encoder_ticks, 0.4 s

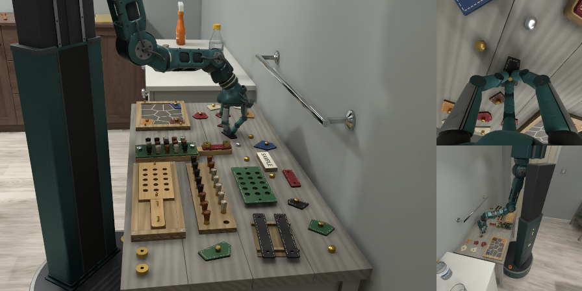R joints -64 5 78 -26 -50 -137, 279 325 20, 0 0 -100, -85 -53 0, 7, tips 0 -10 152, 12 7 152, -10 6 152. Torso joints 762. Base. Camera 821 -853 576, -40 81 -43, 89 46 5
1316,2105,2932,1748,1474,491,7,0,-10,152,12,7,152,-10,6,152,762,0,0,2048

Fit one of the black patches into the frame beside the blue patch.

1316,2101,2940,1750,1468,487,0,0,-3,149,1,0,147,-1,1,147,762,0,0,2048
